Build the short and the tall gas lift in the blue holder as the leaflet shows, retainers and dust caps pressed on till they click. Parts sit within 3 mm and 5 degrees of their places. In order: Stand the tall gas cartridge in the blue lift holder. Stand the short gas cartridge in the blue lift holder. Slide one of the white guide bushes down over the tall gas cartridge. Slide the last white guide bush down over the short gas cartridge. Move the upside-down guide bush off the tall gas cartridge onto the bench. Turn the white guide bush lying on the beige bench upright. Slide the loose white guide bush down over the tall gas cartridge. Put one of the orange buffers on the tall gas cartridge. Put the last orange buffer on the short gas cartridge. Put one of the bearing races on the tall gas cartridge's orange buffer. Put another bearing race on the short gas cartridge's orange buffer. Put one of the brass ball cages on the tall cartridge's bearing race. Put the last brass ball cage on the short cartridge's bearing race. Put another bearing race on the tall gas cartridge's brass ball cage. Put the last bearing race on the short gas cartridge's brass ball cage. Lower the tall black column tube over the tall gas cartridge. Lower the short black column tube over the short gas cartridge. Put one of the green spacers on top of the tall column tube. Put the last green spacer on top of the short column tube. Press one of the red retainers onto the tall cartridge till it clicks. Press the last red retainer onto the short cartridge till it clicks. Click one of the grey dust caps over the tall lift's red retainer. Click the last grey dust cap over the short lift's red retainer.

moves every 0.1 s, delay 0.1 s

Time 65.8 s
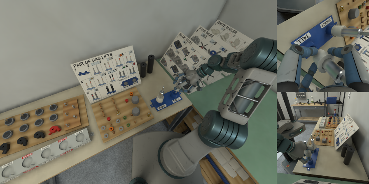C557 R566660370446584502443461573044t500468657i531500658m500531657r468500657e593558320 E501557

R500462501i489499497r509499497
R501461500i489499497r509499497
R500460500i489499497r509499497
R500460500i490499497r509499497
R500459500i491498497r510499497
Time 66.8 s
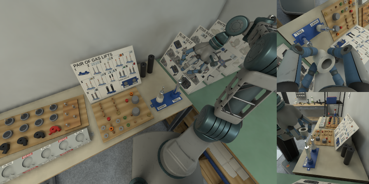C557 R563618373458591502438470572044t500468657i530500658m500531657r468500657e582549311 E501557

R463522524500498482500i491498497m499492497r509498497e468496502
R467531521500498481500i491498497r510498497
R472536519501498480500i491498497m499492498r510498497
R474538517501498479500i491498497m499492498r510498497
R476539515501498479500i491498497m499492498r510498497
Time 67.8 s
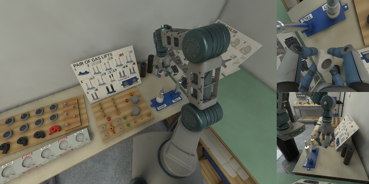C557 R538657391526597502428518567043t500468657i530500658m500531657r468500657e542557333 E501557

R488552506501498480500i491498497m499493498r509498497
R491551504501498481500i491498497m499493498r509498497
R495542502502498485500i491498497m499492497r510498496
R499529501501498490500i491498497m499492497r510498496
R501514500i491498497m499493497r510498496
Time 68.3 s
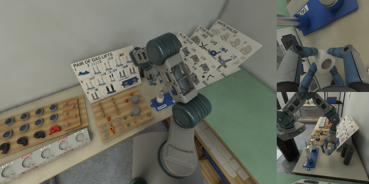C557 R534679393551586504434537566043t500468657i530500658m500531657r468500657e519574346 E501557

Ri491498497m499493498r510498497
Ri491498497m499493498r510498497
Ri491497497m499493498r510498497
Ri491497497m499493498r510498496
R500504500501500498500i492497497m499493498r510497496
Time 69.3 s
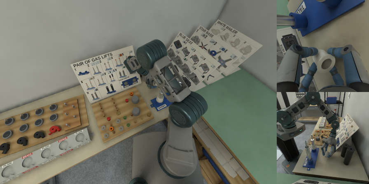C557 R535686392561579505439543566044t500468657i530500658m500531657r468500657e511582349 E501557

R501507499i491497497m499493498r510498496
R501503500i491497497m499493498r510498496
Ri492497497m499493498r510498497
Ri492497497m499493498r510498497
Ri492497497m499493498r510498497
Rt500506498i494498498m499495498r508498497
Rt500502499i498499499m500498499r503499499
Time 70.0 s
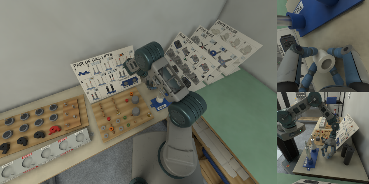C557 R535688392562579505439544566044t500468657i530500658m500531657r468500657e510584350 E501557

Rt500499500i501500500m500501500r499500500
Rt500497500i503500500m500503500r497500500
Rt500495500i505500500m500505500r495500500
Rt500484500i519500499m500518500r483500500
Rt500484500m500517500
Ri516500500m500515500
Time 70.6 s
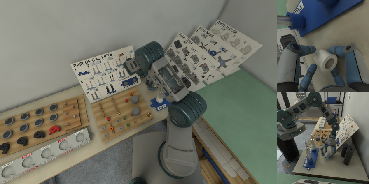C557 R535688393562579505439543566068t500454657i541500657m500541657r455500657e510583350 E501557

Ri514500500m500513500
Rt500499500i513500501m500513501
Ri514500501m500513501
Ri514500501m500513501
Ri514500501m500514501
Ri514500501
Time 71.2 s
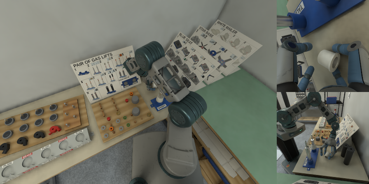C557 R535687393561579505439543566080t500449657i548500656m500548656r450500657e510583350 E501557

Ri514500502m500514502
Ri514500502
R499503500i515500502m500514502
hold
R499503499i514500502
R499503499m500513501
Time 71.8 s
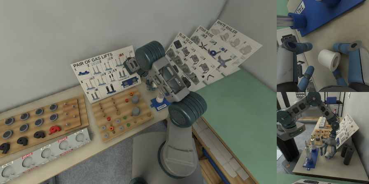C557 R535686393561579505439543566083t500449657i550500657m500551657r450500657e511582349 E501557

Rm500512501
R500503500
R500502500m500510501
hold
Rm500508501
Ri509500500m500507500
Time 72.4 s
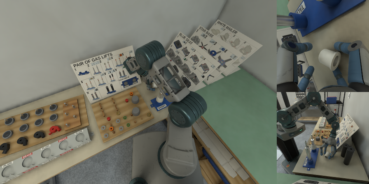C557 R535686393561579505439543566086t500449657i554500658m500554658r450500657e511582349 E501557

Rm500506500
Ri508500500m500505500
Ri507500500
Rm500504500
R499499499i506500500m500503500
R499492499i505500500m500502500
R500480499m500499500e505490493
R500469499i495500500m500495500
R501464500500502503500i493500500
R501463500500506509500m500496500
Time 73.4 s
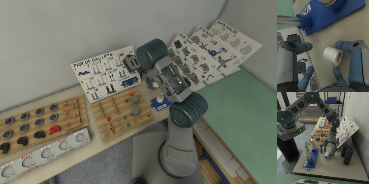C557 R534678392561579505439543566086t500449657i558500658m500555658r450500657e513578346 E501557

R502464501499510513500i496500500
R503465500498511515500
R501467501498511515500
R501468501499511516500
R502469501499511516500
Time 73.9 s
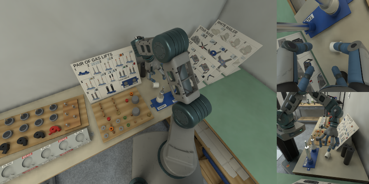C557 R534658392540592495442529576083t500449657i551500658m500551658r450500657e531562339 E501557

R502470500498511516500
R501471501498511516500
R501472501499511516500
R502476501499511517500
R503483501499511517500
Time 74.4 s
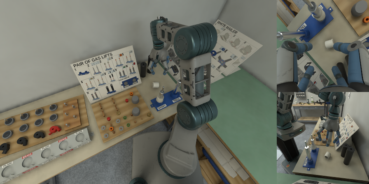C557 R534644392514598489450517585083t500449657i551500658m500551658r450500657e544556335 E501557

R503497501499511516500e530501502
R502515500498511517500
R502526499498511518500
R501530499498511518500
R500531499499511517500
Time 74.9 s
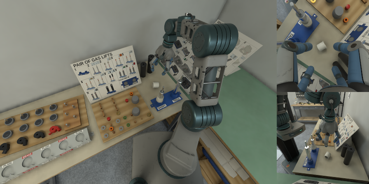C557 R534645392484598487464507593083t500449657i551500658m500551658r450500657e558557336 E501557

R501532500499511517500
R502534500499511517500
R501535500499511517500
R501533499499510515500
R501528499500508512500
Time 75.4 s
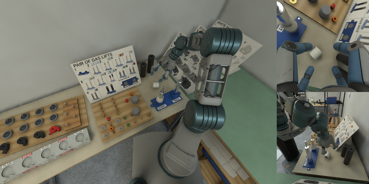C557 R534662392455589491482501598083t500449657i551500658m500551658r450500657e569564343 E501557

R501520500500506508500
R500510500500503504500
hold
hold
hold
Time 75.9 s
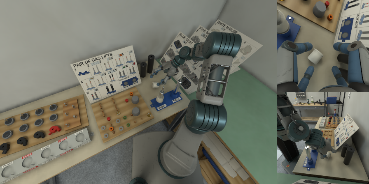C557 R534670392443582495490500600083t500449657i551500658m500551658r450500657e575569347 E501557

Rt500501500i499500500m500499500
Rt500508503i496500503m500496503r503500503
Rt500533504i489500507m500488507r511500508
Rt500555497i480500509m500482509r520500510
Rt500569482i481500507m500478507r521500507
Rt500549481i483500503r515500503
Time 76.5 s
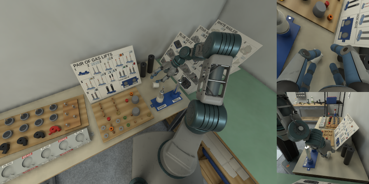C557 R534670392443582495490500600015t500502657i536500667m500536667r465500667e575569347 E501557

Rm500490501
Rt500508494i496500500m500497500r505500500
Rt500505496i497500497m500487495r505500498
Rt500496502i492500488m500488486r508500488
Rt500485507i494500470m500485469r510500470
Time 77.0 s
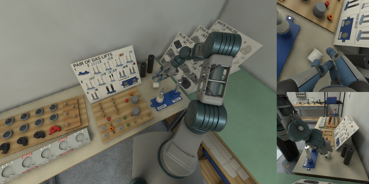C557 R534670392443582495490500600000t500521648i525500666m500531668r475500667e574569347 E501557

Rt500478510i496500462m500492460r504500461
Rt500484507i501500469m500492468r498500468
Ri503500485m500495476
Rt500495501i502500493m500501491r498500492
Ri501500496m500501496r498500497
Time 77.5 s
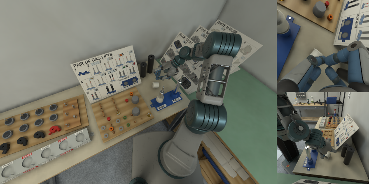C557 R534670392443582495490500600000t500503656i520500628m500522627r480500626e575569347 E501557

Rt500497500m500499501
Rt500497500m500499501
Rm500498501
hold
Rt500498500m500498501
Rt500498500
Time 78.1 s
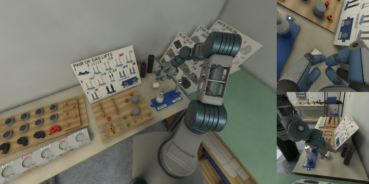C557 R534670392443582495490500600004t500497657i520500625m500520628r479500625e574569347 E501557

Rt500498500
Rt500498500m500498501
Rt500498500
Rt500498500
Rt500498500m500499501
Rt500498500
Rt500498500m500500501
Rt500498500m500500501
Rt500498500m500498501
Rt500498500m500500501
Rt500498500m500501502
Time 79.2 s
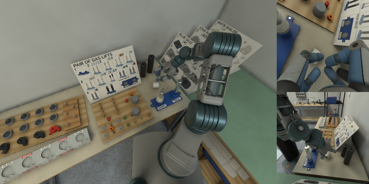C557 R534670392443582495490500600007t500490656i520500625m500517630r479500625e574569347 E501557

Rt500498500
Rt500498500
Rt500498500m500501502
Rt500498500m500501502
Rt500498500
Rt500498500m500501502
Rt500498500m500501502
Rt500498500m500501502
Rt500498500m500501502
Rt500498500m500501502
Rt500498500m500498501
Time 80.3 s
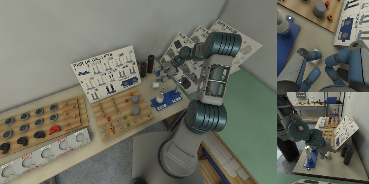C557 R534670392443582495490500600018t500483656i520500625m500520637r479500625e574569347 E501557

Rt500498500m500502502
Rt500498499
Rt500498499m500503502
Rt500498499
Rt500498499
Rt500498499m500501501
Rt500497500m500501501
Rt500496501m500501501
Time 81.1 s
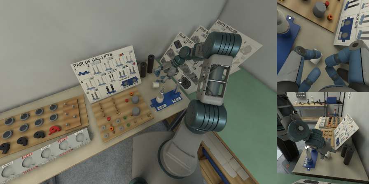C557 R534670392443582495490500600024t500479655i520500625m500523639r479500625e574569347 E501557

Rt500496501m500501501
Rt500496501m500501501
Rt500496501m500501501
Rt500496500m500501501
Rt500496500m500501501
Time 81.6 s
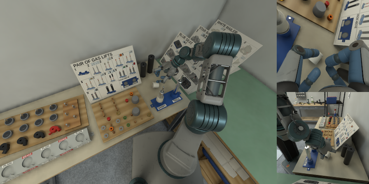C557 R534670392443582495490500600031t500473656i520500625m500524640r479500625e574569347 E501557

Rt500496500m500498501
Rt500495501m500501501
Rt500495501m500502501
Rt500495501m500503502
Rt500495501
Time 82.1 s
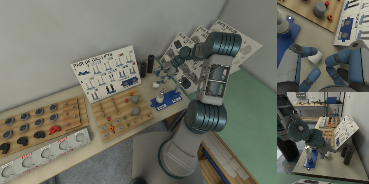C557 R534670392443582495490500600039t500466657i520500625m500525642r479500625e574569347 E501557

Rt500495500
Rt500496500m500501501
Rt500496500m500501501
Rt500495500m500501501
Rt500495500m500501501
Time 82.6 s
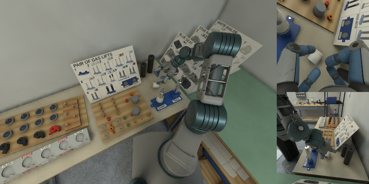C557 R534670392443582495490500600048t500460657i520500625m500527644r479500625e574569347 E501557

Rt500496500m500501501
Rm500501501
Rm500501501
Rm500498501
Rm500501501
hold
Rm500503501
Rm500502501
hold
Rm500501501
Rm500501501
hold
Rm500501501
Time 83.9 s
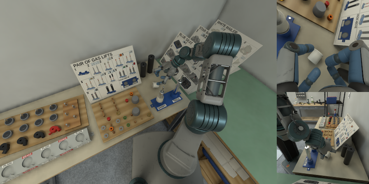C557 R534670392443582495490500600058t500455657i520500625m500532648r479500625e574569347 E501557

Rm500501501
hold
Rm500501501
Rm500501501
hold
Rm500501501
Rm500501501
hold
Rm500501501
Rm500501501
hold
Rm500501501
Rm500501501
Rm500501501
Rm500501501
Rm500501501
Rm500501501
Rm500501501
Rm500501501
Rm500501501
Rm500502501
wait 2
Rm500501501
Rm500501501
Rm500501501
Rm500502501
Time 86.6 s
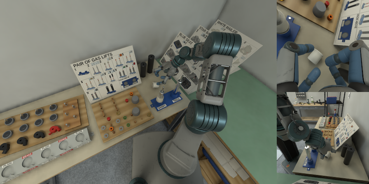C557 R534670392443582495490500600066t500455657i520500625m500540655r479500625e574569347 E501557

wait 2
R500515500499501504500m500502501
R501530500499501507500
R502536500499501506500m500502501
R501532500500500503500m500502501
R499527499m500502501
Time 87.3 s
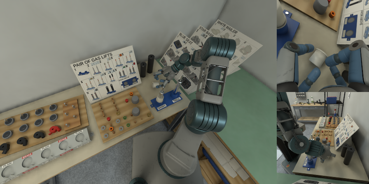C557 R534682392437578494491501600068t500455657i520500625m500542656r479500625e578578352 E501557

R499521500m500502501
R500511500m500502501
Rm500502501
hold
hold
Rt500505501m500497501
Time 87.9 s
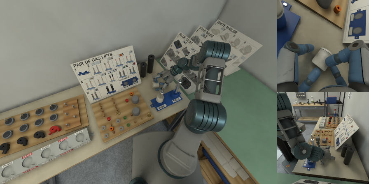C557 R534689392437578494491500600071t500455657i520500625m500545657r479500625e578584355 E501557

Rt500503502m500497501
Rt500503502
Rt500503502m500497501
hold
Rt500503501m500497501
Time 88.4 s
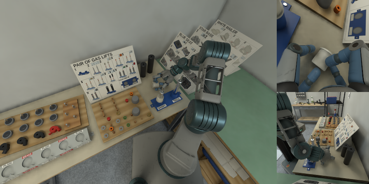C557 R534689392437578494491500600062t500460660i520500625m500541659r479500625e578584355 E501557

Rt500503501
Rt500504501m500497501
hold
Rt500504501m500497501
Rt500504501
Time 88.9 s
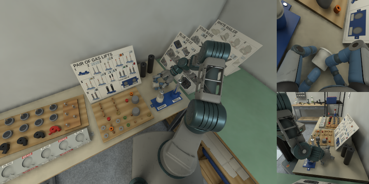C557 R534689392437578494491500600054t500465661i520500625m500538660r479500625e578584355 E501557

Rm500497501
Rt500504501
Rt500505500m500497501
Rt500506499
Rt500508499m500497501
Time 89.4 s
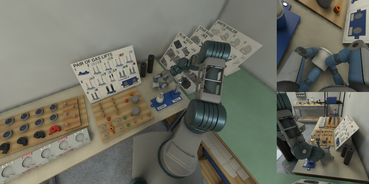C557 R534689392437578494491500600045t500471662i520500625m500534661r479500625e578584355 E501557

Rt500507499
Rt500507499
Rt500509498
Rt500510496m500497500
Rt500511496m500497500
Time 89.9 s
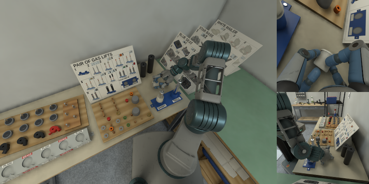C557 R534689392437578494491500600039t500479661i520500625m500537663r479500625e578584355 E501557

Rt500511495
Rt500511495
hold
hold
R500490500501500496500
